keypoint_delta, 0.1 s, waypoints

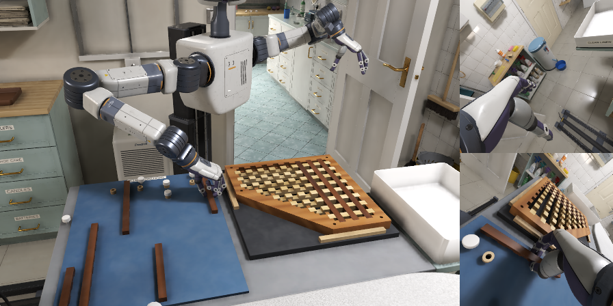R -60 676 983, 0 100 0, 98 0 22, 13, tips 15 34 124, 23 61 126, 6 62 125, -10 40 63, -21 39 57. L 465 421 1464, 0 100 0, -95 0 31, 96, tips 15 12 123, 21 -106 124, 4 -106 125, -13 -107 122, -28 -104 102. Base. Camera 700, 0 48 88, 100 -1 0

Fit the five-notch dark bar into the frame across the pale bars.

R502473500512499502488499496t502518494i498489496m500491496r500500496l501501497 L500500500 B500500500
